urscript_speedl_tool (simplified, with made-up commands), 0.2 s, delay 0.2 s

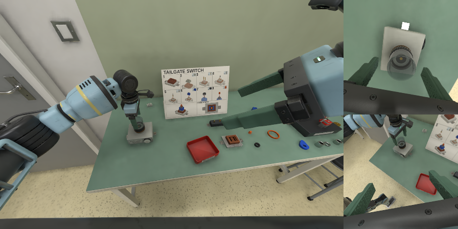R 131 148 177, -58 73 37, 57 4 82, 110. L -174 432 399, -1 100 -1, 9 -1 -100, 87. Base. Camera 564, 0 71 71, 100 0 0

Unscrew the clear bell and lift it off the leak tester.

right: speedl(in_tool([0.000, 0.000, 0.000, 0.00, 0.00, 0.00]), a=5)
right: rq_move(0)
left: speedl(in_tool([0.002, 0.001, 0.065, -0.01, -0.01, 0.73]), a=5)
left: rq_move(69)
set_base([0.000, 0.000, 0.00])
